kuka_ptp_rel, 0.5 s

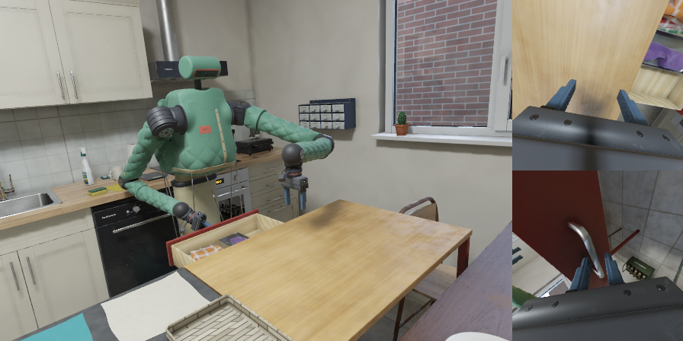R joints -53 11 -6 136 -145 28 67, 304 -150 48, 75 42 -52, -57 0 -82, 27. L joints 66 24 -74 96 69 -97 -22, 764 -14 260, 0 0 -100, -100 0 0, 76. Torso joints 793. Base. Camera 1664 -899 707, -77 60 -23, 63 78 -8

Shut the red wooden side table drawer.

R: PTP_REL {A1 0.13, A2 0.02, A3 0.05, A4 -0.15, A5 0.12, A6 0.05, A7 -0.01}
R: GRIP(0.0)
